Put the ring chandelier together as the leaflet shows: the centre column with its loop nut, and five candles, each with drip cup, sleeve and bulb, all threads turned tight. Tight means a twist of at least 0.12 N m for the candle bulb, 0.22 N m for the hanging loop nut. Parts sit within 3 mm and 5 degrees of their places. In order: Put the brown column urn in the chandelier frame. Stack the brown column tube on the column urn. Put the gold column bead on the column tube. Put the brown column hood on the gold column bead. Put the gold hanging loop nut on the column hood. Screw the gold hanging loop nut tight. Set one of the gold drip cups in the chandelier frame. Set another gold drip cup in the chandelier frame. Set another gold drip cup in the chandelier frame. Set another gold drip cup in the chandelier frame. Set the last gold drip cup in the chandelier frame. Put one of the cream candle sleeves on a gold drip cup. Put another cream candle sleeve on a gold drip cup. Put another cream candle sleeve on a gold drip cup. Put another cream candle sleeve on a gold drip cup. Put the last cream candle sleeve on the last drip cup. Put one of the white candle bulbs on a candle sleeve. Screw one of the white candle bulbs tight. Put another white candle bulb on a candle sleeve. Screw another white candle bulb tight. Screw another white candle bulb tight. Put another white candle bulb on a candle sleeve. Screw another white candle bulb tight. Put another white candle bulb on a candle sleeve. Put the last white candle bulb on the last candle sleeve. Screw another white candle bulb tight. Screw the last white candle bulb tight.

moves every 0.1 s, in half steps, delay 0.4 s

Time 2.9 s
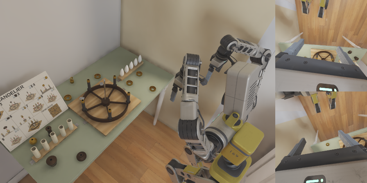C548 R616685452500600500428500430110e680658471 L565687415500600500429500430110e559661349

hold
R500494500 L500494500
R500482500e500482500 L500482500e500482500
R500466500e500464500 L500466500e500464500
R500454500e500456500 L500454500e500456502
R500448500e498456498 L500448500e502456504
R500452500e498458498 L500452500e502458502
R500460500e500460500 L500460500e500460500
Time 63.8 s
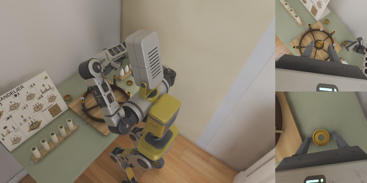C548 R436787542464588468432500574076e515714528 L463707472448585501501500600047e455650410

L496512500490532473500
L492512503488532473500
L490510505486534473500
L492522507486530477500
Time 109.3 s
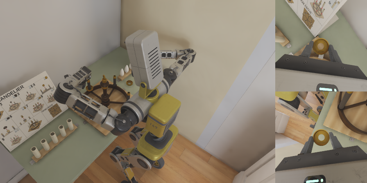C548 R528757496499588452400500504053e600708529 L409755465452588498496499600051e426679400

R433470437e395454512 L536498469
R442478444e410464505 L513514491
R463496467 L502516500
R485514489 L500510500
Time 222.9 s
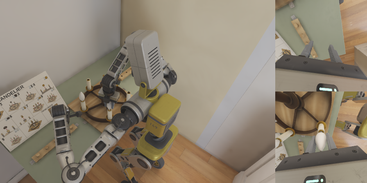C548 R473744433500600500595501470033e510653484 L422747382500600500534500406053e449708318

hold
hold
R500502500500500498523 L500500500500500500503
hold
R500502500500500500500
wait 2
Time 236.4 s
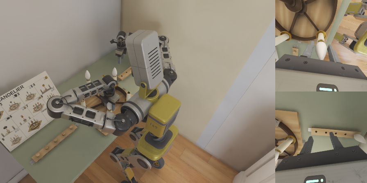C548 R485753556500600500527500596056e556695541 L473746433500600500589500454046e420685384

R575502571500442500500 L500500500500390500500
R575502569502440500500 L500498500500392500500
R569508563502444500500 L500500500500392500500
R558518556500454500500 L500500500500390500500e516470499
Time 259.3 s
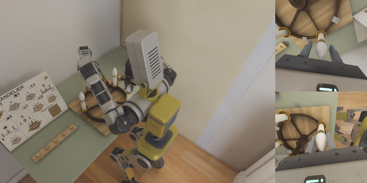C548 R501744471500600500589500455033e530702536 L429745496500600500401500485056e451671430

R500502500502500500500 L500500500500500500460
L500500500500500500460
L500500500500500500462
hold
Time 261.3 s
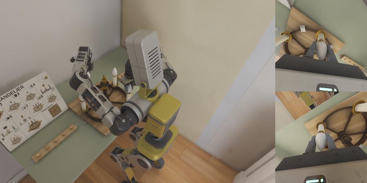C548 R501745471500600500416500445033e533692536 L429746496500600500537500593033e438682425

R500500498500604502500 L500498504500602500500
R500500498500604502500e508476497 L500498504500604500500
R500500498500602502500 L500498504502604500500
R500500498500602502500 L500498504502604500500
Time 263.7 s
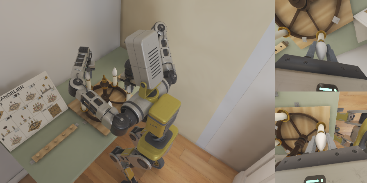C548 R501745471500600500589500455033e541661523 L429746496500600500401500487033e433693424

R500500500
R498500500500470500500 L500502500500470500500
R498500500500426500500 L500502500500424500500
R500500500500398500500 L500500500500398498500
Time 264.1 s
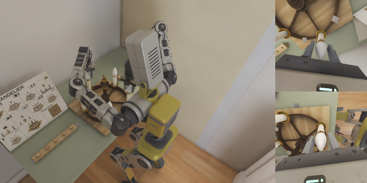C548 R501745471500600500589500454046e542659521 L429746496500600500401500488046e433694424

R500500500500392500500 L500500500500392498500
R500500500500390500500e493526519 L500500500500390500500
R500500502500390500500 L500500500500390500500
R502500500500390500500 L500500500500392500500
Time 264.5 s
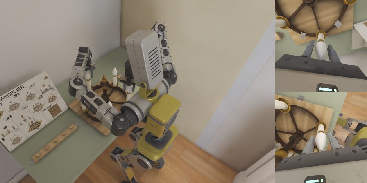C548 R501745471500600500599500489046e541661523 L429746496500600500412500453046e433693424

R500500500500390500500 L500500500500392500500e504486500
R500500500500392500500 L500500500500390500500
R500500500500392500500e493522511 L500500500500390500500
R500500500500390500500 L500500500500390500500
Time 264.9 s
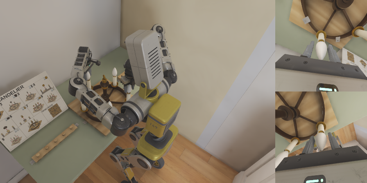C548 R501745471500600500574500567046e540668528 L429746496500600500476500403046e434692424

R500500500500390500500 L500500500500390500500
R500500500500390500500 L500500500500390498500
R500500500500390500500e494520506 L500500500500390500500
R500500500500392500500 L500500500500392500500
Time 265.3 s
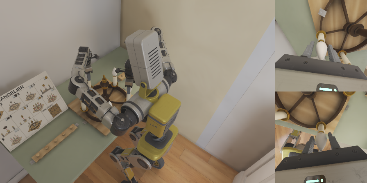C548 R501745471500600500500500600046e538674531 L429746496500600500556500417046e434690424

R500500500500392500500 L502500500500392500500
R498502500500390500500e492524507 L500500500500390500500
R500500500500390500500 L500500500500390500500
R500500500500390500500 L500498500500390500500e508484501
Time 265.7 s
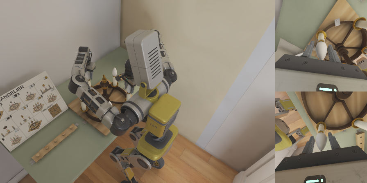C548 R501745471500600500426500567046e536680533 L429746496500600500599500486046e435688424

R500500500500390500500 L500500500500390500500
R500500500500392500500e494516502 L500500500500390500500
R500500500502392500500 L500500500500392500500
R500500500502390500500 L500500500500392500500
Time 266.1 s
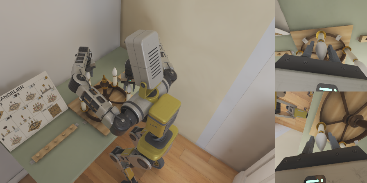C548 R501745471500600500401500490046e535685534 L429746496500600500577500564046e436686424

R500502500500390500500 L500500500500390498500
R500500500500390500500e496520502 L500498500500390498500
R500500500500390500500 L500500500500390500500
R500500500502390498500e492516501 L500500500500390500500
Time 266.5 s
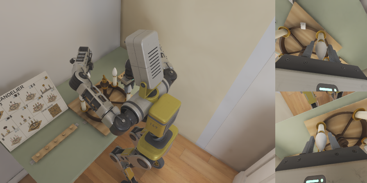C548 R501745471500600501441500419046e533690535 L429746496500600500504500600046e437683424

R500500500502392498500 L500500500498392500500e516482505
R500500500500408500500 L500500500500408500500
R500500500500434500500 L500500500500434500500
R500500500500450500500 L500500500500450500500
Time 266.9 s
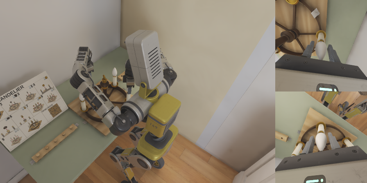C548 R501745471500600500521500402046e532695536 L429746496500600501428500569046e439681425

R500500500500454500500 L500500500500454498500e517486507
R500500500500456500500 L502502500500456498500e543466519
R500500500500470500500e494518498 L500500500500472500500e545468519
L498496500500490502500
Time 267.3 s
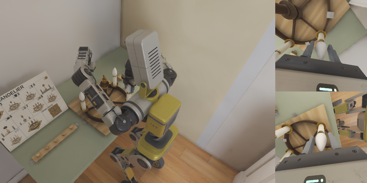C548 R501745471500600500574500433046e531698536 L429746496500600500401500514046e442677426

hold
hold
R500500500500500500460 L502500500500500500460
R500500500500500500460 L500500500500500500460
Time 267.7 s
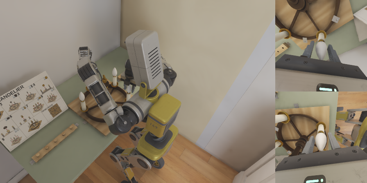C548 R502745471500600500589500455046e530701536 L429746496500600500401500488046e449672429

R500500500500500500466 L500500500500500500490
L500500500500500500490
R500500500500504500500 L500500500500504500490
R500500500500538500500 L500502500500538500500e477514492
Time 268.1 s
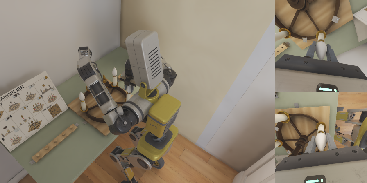C548 R501745471500600500589500455033e530702536 L429746496500600500401500488033e449672429

R500500500500582500500 L500500500500582500500e463524485
R500502500500604500500 L500502500500604500500
R500502500500608502500 L500500500500608500500e471528488
R500502500500610500500 L500500500500610500500
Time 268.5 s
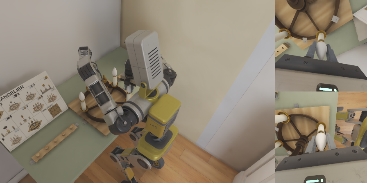C548 R501745471500600500587500450033e530702536 L429746496500600500400500493033e449672429

R500502500500610500500 L500500500500610500500
R500502500500610500500e506476498 L500500500500608500500
R500502500500610500500 L500500500500608500500
R500502500500610500500 L500500500500610500500
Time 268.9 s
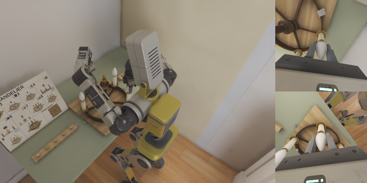C548 R501745471500600500527500404033e531698536 L429746496500600500424500565033e442677426

R500502500500610500500 L500502500500610500500
R500502500500610500500e506476496 L500502500500610500500
R500502500500610500500 L500502500500610500500
R500502500500610500500 L500502500500610500500
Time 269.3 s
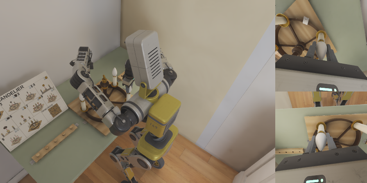C548 R501745471500600500446500416033e532694536 L429746496500600500497500600033e439681425

R500502500500608502500 L500502500500610500500
R500502500500608502500e508476495 L500502500500610500500
R500502500500610500500 L500502500500610500500
R500502500500610500500 L500502500500608500500
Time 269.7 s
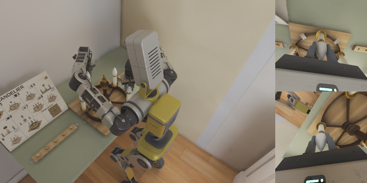C548 R501746471500600500401500484033e533689535 L429746496500600500573500569033e437684424

R500502500500610502500e506476494 L500502500500608500500e498506500
R500502500500610500500 L500502500500610500500
R500502500500610500500 L500502500500610500500
R502502500500610500500e507472489 L500502500500610500500
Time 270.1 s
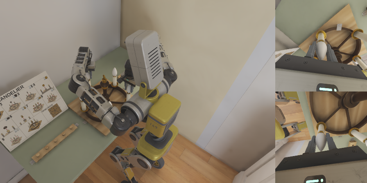C548 R501746471500600500422500562033e535685534 L429746496500600500600500492033e436687424

R500502500500608500500 L500502500500610500500
R500502500500608500500 L500502500500610500500
R500502500500610500500 L500502500500610500500
R500502500500610500500e505472486 L500502500500610500500
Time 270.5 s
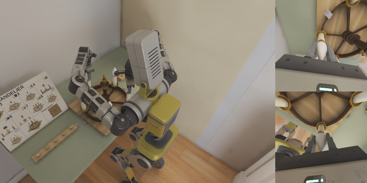C548 R501746471500600500494500600033e536680533 L429746496500600500561500421033e435689424

R500502500500610500500 L500502500500610500500
R500502500500610500500 L500502500500610500500
R500502500500608500500 L500502500500608500500
R500502500500588500500 L500502500500588500500
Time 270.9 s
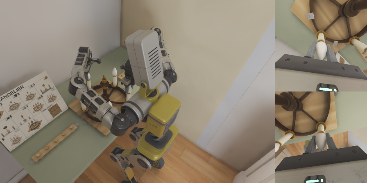C548 R501746471500600500570500571033e538675531 L429746496500600500482500402033e434691424

R500502500500562500500e505478486 L500502500500562500500
R500502500500550500500 L500502500500550500500
R500502498500546500500 L500502500500546500500
R502502498500540500500e509452463 L500502500500542500500
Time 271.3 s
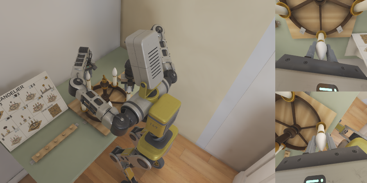C548 R501746471500600500600500498033e539669528 L429746496500600500416500445033e433693424

R500502500500524500500e511448461 L500502500500524500500
hold
hold
R500502500500500500513 L500502500500500500513
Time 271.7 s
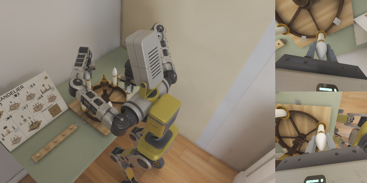C548 R501746471500600500592500461033e540665526 L429746496500600500402500481033e433694424

hold
hold
hold
hold
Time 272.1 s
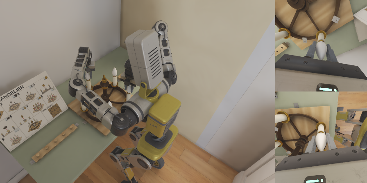C548 R501746471500600500589500454033e542658521 L429747496500600500401500488036e433694424

R500500500502470500500 L500498500500472500500
R500500500502424500500 L500498500500426500500e502490498
R500500500500398500500 L500500502500398500500
R500500500500392500500 L500500502500392500500
R500500500500390500500 L500500500500390500500
